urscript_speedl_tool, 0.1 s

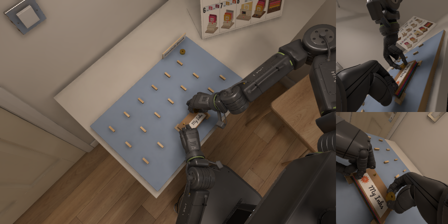R 135 822 294, 0 100 -1, -92 0 40, 14, tips 7 26 103, 20 50 104, 5 57 105, -9 36 47, -18 35 43. L 107 824 214, -9 84 53, 14 54 -83, 0, tips 18 -37 67, 16 -34 102, 5 -37 63, -8 -34 56, -19 -32 50. Camera 868, 3 94 33, 100 -3 0

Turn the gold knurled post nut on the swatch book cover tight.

speedl(in_tool([0.005, -0.005, 0.001, -0.03, 0.02, 0.42]), a=5) # right
rq_move(254) # right
set_thumb([0.000, 0.000, 0.000]) # right
set_index([0.000, 0.000, 0.000]) # right
set_middle([0.000, 0.000, 0.000]) # right
set_ring([0.000, 0.000, 0.000]) # right
set_little([0.000, 0.000, 0.000]) # right
speedl(in_tool([0.000, 0.000, 0.000, 0.00, 0.00, 0.00]), a=5) # left
rq_move(255) # left
set_thumb([0.000, 0.000, 0.000]) # left
set_index([0.000, 0.000, 0.000]) # left
set_middle([0.000, 0.000, 0.000]) # left
set_ring([0.000, 0.000, 0.000]) # left
set_little([0.000, 0.000, 0.000]) # left
